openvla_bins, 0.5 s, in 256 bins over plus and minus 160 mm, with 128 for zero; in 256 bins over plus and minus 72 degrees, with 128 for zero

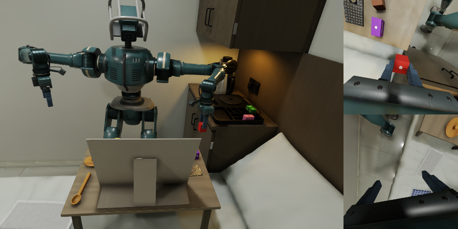R -601 -72 1023, -7 89 45, 59 40 -70, 110. L 163 51 1101, -6 88 47, -21 -47 86, 34. Base. Camera 1494, 7 -89 -45

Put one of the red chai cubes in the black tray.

128 128 128 128 128 128 255 203 84 169 128 131 130 78 128 128 128
